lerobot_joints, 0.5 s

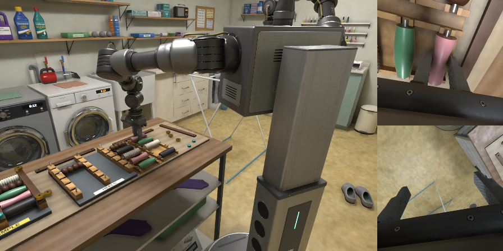R joints 135 33 -90 137 -76 43 -161, 339 -187 453, 0 0 -100, 0 100 0, 110. L joints 80 51 -112 86 -60 -4 61, 500 440 38, 0 0 -100, 89 46 0, 28. Torso joints 832. Base. Camera -610 589 582, 85 -34 -40, -36 -93 1
{"right_j1.pos": 135.4, "right_j2.pos": 32.7, "right_j3.pos": -90.2, "right_j4.pos": 136.5, "right_j5.pos": -76.1, "right_j6.pos": 43.5, "right_j7.pos": -160.6, "right_grip.pos": 100, "left_j1.pos": 80.4, "left_j2.pos": 51.5, "left_j3.pos": -112.3, "left_j4.pos": 85.6, "left_j5.pos": -59.6, "left_j6.pos": -3.9, "left_j7.pos": 61.5, "left_grip.pos": 25, "t1.pos": 831.9, "forward.pos": 0.0, "left.pos": 0.0, "turn_left.pos": 0.0}

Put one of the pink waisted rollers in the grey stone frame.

{"right_j1.pos": 135.5, "right_j2.pos": 32.8, "right_j3.pos": -90.2, "right_j4.pos": 136.7, "right_j5.pos": -76.0, "right_j6.pos": 43.5, "right_j7.pos": -160.5, "right_grip.pos": 100, "left_j1.pos": 82.4, "left_j2.pos": 52.7, "left_j3.pos": -111.6, "left_j4.pos": 88.1, "left_j5.pos": -61.9, "left_j6.pos": -3.9, "left_j7.pos": 62.6, "left_grip.pos": 0, "t1.pos": 832.0, "forward.pos": 0.0, "left.pos": 0.0, "turn_left.pos": 0.0}
